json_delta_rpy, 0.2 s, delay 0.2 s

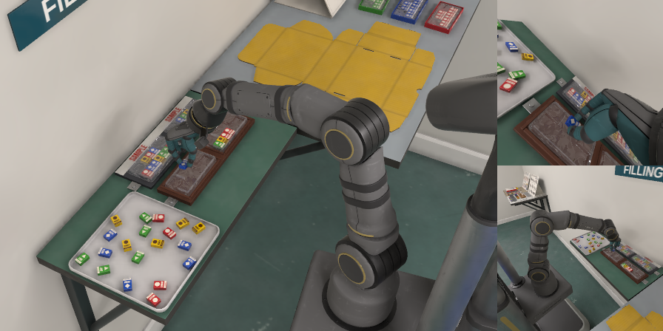R 490 -147 855, -10 8 -99, 98 -14 -11, 5, tips 13 26 104, 13 51 106, 6 38 56. Base. Camera 72 717 1829, 21 -66 -72, -95 -31 1

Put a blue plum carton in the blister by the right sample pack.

{"arm": {"position": {"x": -8.8, "y": -28.5, "z": 0.1}, "rotation": {"roll": 1.0, "pitch": 0.5, "yaw": -14.7}, "grip": 0.00}}
